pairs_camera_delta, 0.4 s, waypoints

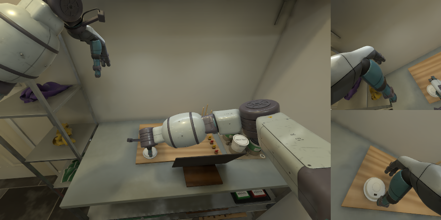R -80 231 831, 1 79 61, 15 -60 78, 96, tips 21 0 153, 34 117 155, 9 116 155. L -277 -186 574, 0 81 58, 12 58 -81, 119, tips 22 14 152, 30 -130 154, 6 -130 154. Base. Camera 746, 0 -81 -58

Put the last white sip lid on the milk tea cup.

R: position x=-16 y=+0 z=-12 rotation rx=+0.3 ry=+10.9 rz=+6.9 grip=+12 thumb thumb_x=+0 thumb_y=-6 thumb_z=+0 index index_x=+0 index_y=+5 index_z=+0 middle middle_x=+0 middle_y=+6 middle_z=+0 | L: position x=+0 y=+0 z=+0 | base forward=+0 left=+0 turn_left=+0.0
